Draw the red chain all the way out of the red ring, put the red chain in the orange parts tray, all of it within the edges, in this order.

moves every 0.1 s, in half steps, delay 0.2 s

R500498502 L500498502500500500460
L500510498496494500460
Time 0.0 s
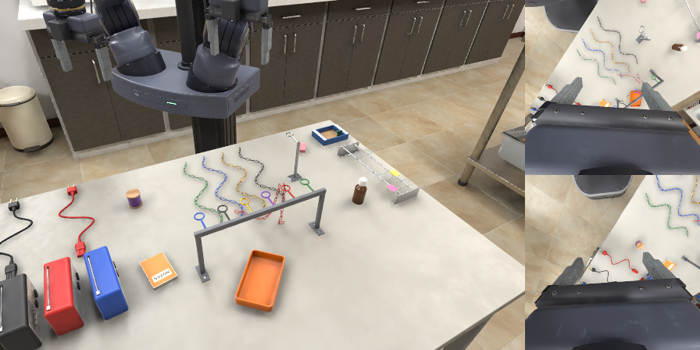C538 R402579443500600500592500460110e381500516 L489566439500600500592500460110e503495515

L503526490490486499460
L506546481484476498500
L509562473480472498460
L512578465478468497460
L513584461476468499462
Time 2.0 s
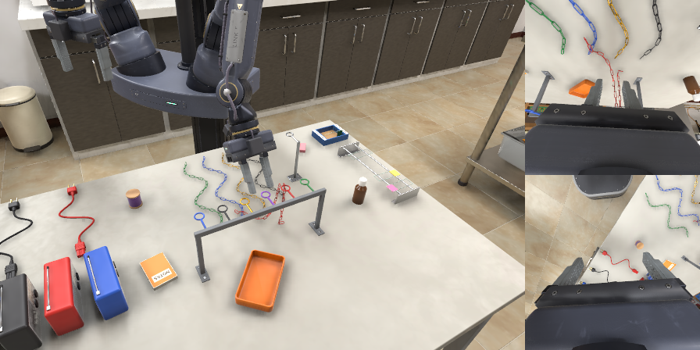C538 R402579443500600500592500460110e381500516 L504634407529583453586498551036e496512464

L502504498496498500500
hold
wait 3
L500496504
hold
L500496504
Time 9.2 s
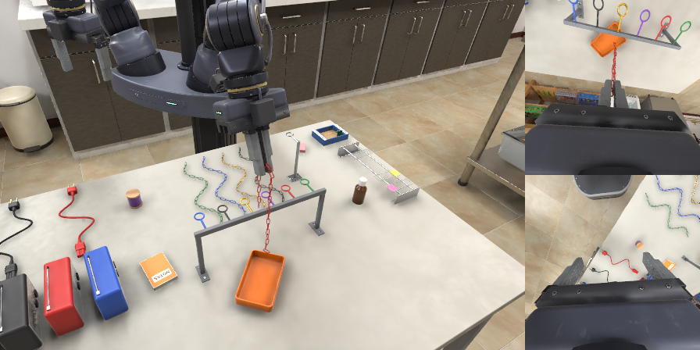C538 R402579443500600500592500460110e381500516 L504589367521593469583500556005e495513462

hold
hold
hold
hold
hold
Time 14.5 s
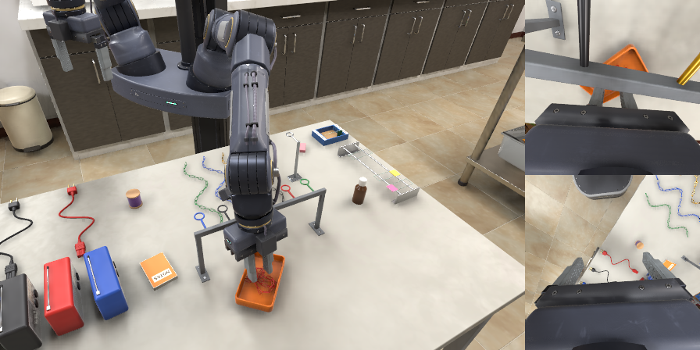C538 R402579443500600500592500460110e381500516 L503645357510599486583500556026e495554436

L495462507500500500514
L493436511
L490416515500500500540
L490402517500500500540
L490394517500500500534
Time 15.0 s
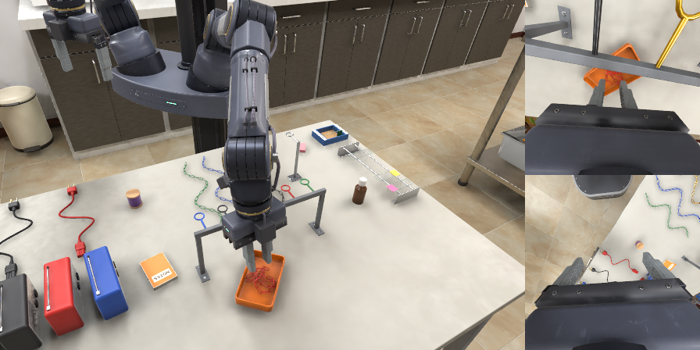C538 R402579443500600500592500460110e381500516 L502636358510598486583500556029e495548438

L490404515e503454525
L492418513
L495440511
L495454509
L495472505
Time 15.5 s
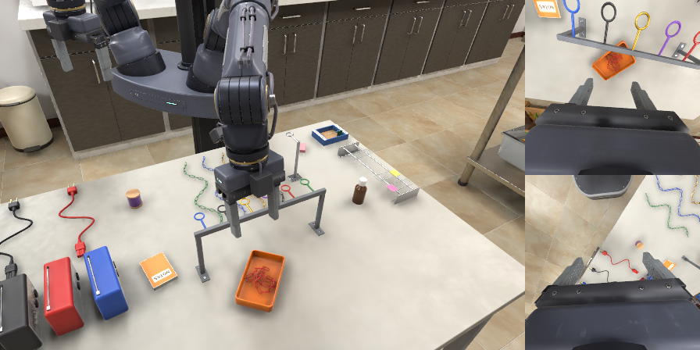C538 R402579443500600500592500460110e381500516 L500613361510598486583500556070e496534445

hold
hold
hold
L500498504
hold
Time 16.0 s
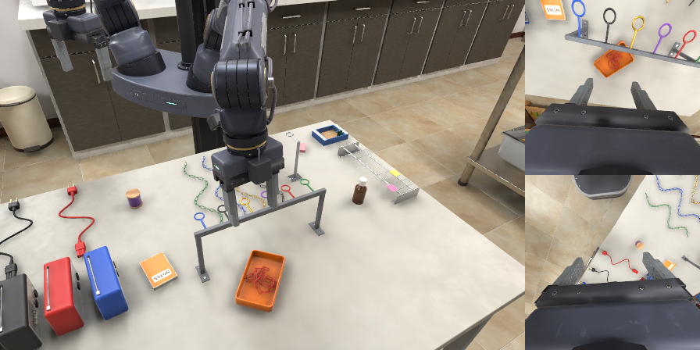C538 R402579443500600500592500460110e381500516 L500608362510599486583500556070e495531446

hold
hold
hold
hold
hold
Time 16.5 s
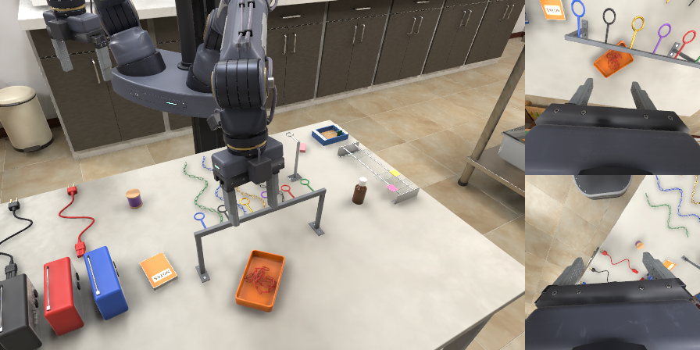C538 R402579443500600500592500460110e381500516 L500609362510599486583500556070e495531446

done
